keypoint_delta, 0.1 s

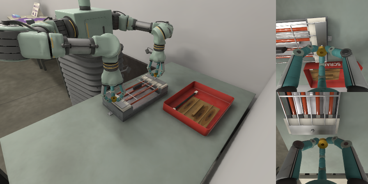R -100 406 520, 0 100 0, 24 0 -97, 22, tips 0 -17 146, 18 11 146, -17 11 145. L 122 411 777, 0 100 0, 34 0 94, 22, tips 0 18 146, 17 -10 146, -17 -10 146. Base. Camera 525, 2 58 82, 100 -3 0

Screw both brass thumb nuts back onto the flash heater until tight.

R500493527493500481506500520t500521489i475484484m523485485 L500500500495500486505500514t500479489i474517483m525515484 B500500500
